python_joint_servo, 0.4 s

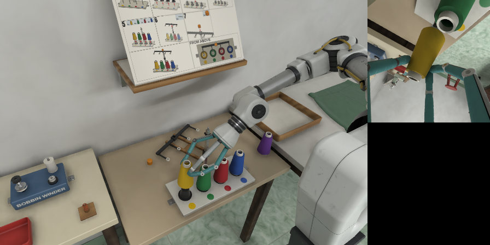R joints 92 38 -115 118 -85 19 67, 369 136 166, 0 76 -64, -100 0 0, 24, tips 0 -45 199, 4 4 198, -3 3 198. Torso joints 346. Camera -61 409 787, 68 -38 -63, -48 -88 2
arm.servo_j([1.601, 0.667, -2.013, 2.056, -1.485, 0.334, 1.178])
arm.gripper.move(0.024)
arm.move_thumb(0.000, -0.045, 0.199)
arm.move_index(0.004, 0.004, 0.198)
arm.move_middle(-0.003, 0.003, 0.198)
torso.move(0.346)

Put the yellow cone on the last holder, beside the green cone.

arm.servo_j([1.586, 0.650, -2.017, 2.036, -1.475, 0.341, 1.173])
arm.gripper.move(0.033)
arm.move_thumb(0.000, -0.024, 0.195)
arm.move_index(-0.020, -0.011, 0.186)
arm.move_middle(0.020, -0.011, 0.186)
